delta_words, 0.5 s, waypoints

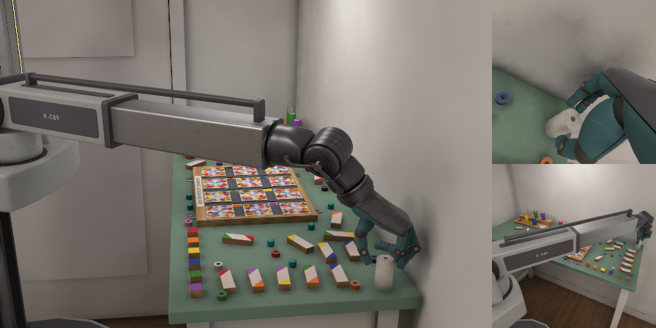R 249 500 898, 0 100 0, 99 0 -12, 42, tips 15 19 122, 24 76 123, 7 75 122, -9 31 78, -18 32 70. Base. Camera 557, 0 34 94, 100 0 0

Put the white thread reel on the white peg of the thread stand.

R down 5 tipaway 0 close 10t500507500i500494500m500494500r500500499l500500501 B500500500
